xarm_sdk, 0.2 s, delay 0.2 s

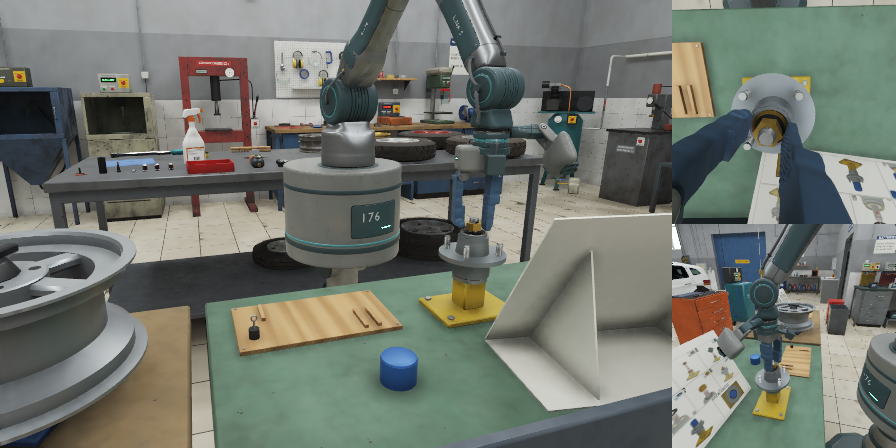R 536 -20 184, 0 0 -100, 54 84 0, 38. Base. Camera 1096 -707 418, -82 51 -27, 53 85 0
arm.set_servo_cartesian([535.7, -20.2, 183.8, -179.8, 0.1, 147.5])
arm.set_gripper_position(359)
base.move(0.0, 0.0, 0.0)

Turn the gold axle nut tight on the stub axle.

arm.set_servo_cartesian([519.1, -18.9, 183.9, -180.1, 0.1, 200.3])
